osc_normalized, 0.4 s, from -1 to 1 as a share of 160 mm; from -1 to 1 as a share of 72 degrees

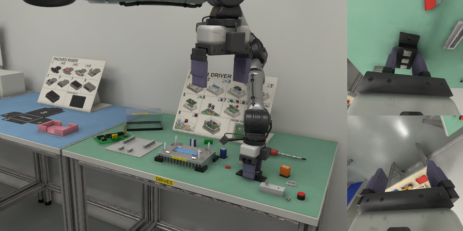R 514 -60 1233, 0 0 -100, 0 100 0, 94. L 313 247 868, 0 0 -100, -38 92 0, 36. Base. Camera 1050 -487 1349, -83 49 -28, 50 86 1

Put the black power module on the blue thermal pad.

[0.000, 0.000, 0.000, 0.000, 0.000, 0.000, -1.00, 0.001, 0.000, 0.081, 0.000, 0.000, 0.000, 0.44, 0.000, 0.000, 0.000]
